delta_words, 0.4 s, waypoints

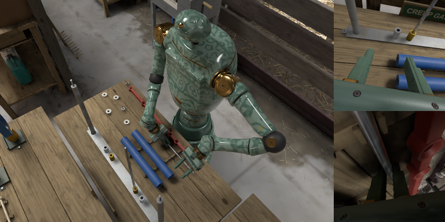R 11 1421 788, 57 77 -30, 74 -32 59, 12. L 71 1215 517, -67 62 -42, -53 0 85, 52. Base. Camera 1443, 0 81 59, 100 -1 0

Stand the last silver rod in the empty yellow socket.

R left 32 up 132 near 8 tipnear 3 ccw 10 tipleft 11 close 12 L right 0 B500500500
